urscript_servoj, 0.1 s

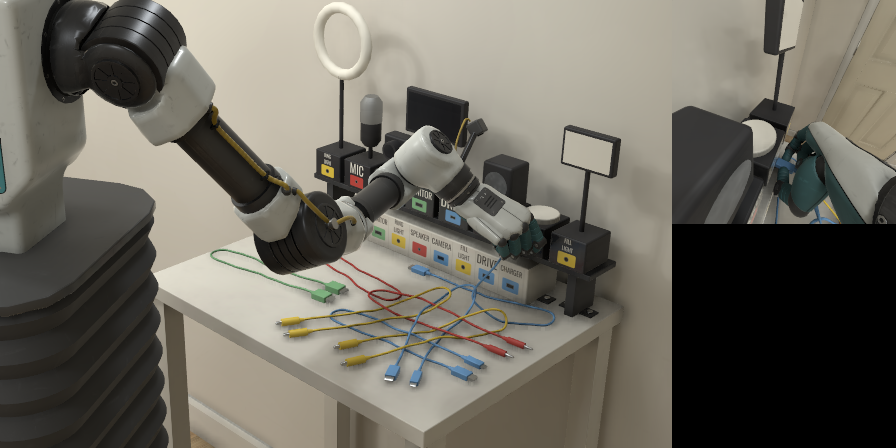R joints 21 28 66 -22 -82 121, 463 -604 92, 37 -29 -89, -49 -87 8, 1, tips 17 35 106, 18 57 108, 6 45 63, -10 43 56, -22 42 51. Torso joints 422. Base. Camera -1066 -713 809, 88 24 -41, 26 -96 1
servoj([0.3724, 0.4900, 1.1533, -0.3905, -1.4236, 2.1043])
rq_move(252)
set_thumb([0.017, 0.035, 0.106])
set_index([0.018, 0.057, 0.108])
set_middle([0.006, 0.045, 0.063])
set_ring([-0.010, 0.043, 0.056])
set_little([-0.022, 0.042, 0.051])
set_torso([0.422])
set_base([0.000, 0.000, 0.0000])

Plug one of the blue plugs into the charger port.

servoj([0.3846, 0.4902, 1.1446, -0.3936, -1.4164, 2.1048])
rq_move(255)
set_thumb([0.021, 0.058, 0.089])
set_index([0.024, 0.034, 0.089])
set_middle([0.006, 0.044, 0.063])
set_ring([-0.010, 0.042, 0.056])
set_little([-0.021, 0.041, 0.051])
set_base([0.000, 0.000, 0.0005])
